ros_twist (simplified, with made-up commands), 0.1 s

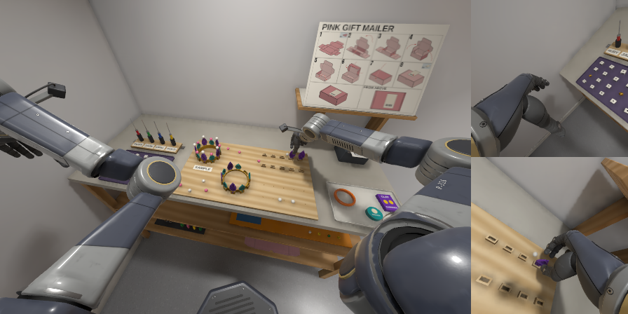R 596 -422 79, 0 0 -100, 91 -42 0, 22, tips 15 28 124, 24 66 125, 6 65 125, -10 40 66, -22 39 59. L 535 403 280, 0 1 -100, -64 -77 0, 96, tips 15 12 123, 21 -106 124, 4 -106 125, -13 -107 122, -28 -104 102. Base. Camera 113 -20 594, 68 -16 -71, -23 -97 0

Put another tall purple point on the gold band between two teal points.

right_twist: {linear: {x: 0.001, y: 0.001, z: -0.031}, angular: {x: 0.00, y: 0.00, z: 0.00}}
right_gripper: {position: 0.016}
right_thumb: {thumb_x: -0.001, thumb_y: 0.025, thumb_z: 0.000}
right_index: {index_x: 0.000, index_y: -0.020, index_z: 0.000}
right_middle: {middle_x: 0.000, middle_y: -0.020, middle_z: 0.000}
right_ring: {ring_x: 0.000, ring_y: 0.000, ring_z: 0.000}
right_little: {little_x: 0.000, little_y: 0.000, little_z: 0.000}
left_twist: {linear: {x: 0.000, y: 0.000, z: 0.000}, angular: {x: 0.00, y: 0.00, z: 0.00}}
left_gripper: {position: 0.096}
left_thumb: {thumb_x: 0.000, thumb_y: 0.000, thumb_z: 0.000}
left_index: {index_x: 0.000, index_y: 0.000, index_z: 0.000}
left_middle: {middle_x: 0.000, middle_y: 0.000, middle_z: 0.000}
left_ring: {ring_x: 0.000, ring_y: 0.000, ring_z: 0.000}
left_little: {little_x: 0.000, little_y: 0.000, little_z: 0.000}
cmd_vel: {linear: {x: 0.000, y: 0.000}, angular: {z: 0.00}}
